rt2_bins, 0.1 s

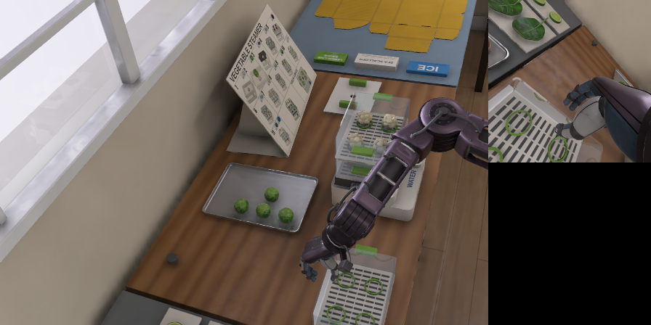R 518 55 78, -18 -3 -98, 97 16 -19, 31, tips 12 17 105, 20 60 105, 5 61 106, -8 34 55, -18 32 50. Base. Camera 213 664 1057, 45 -59 -67, -85 -50 -13

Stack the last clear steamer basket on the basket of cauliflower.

0 128 128 124 128 128 128 168 128 129 128 128 128 128 128 128 128 128 128 128 128 128 128 128 128 128
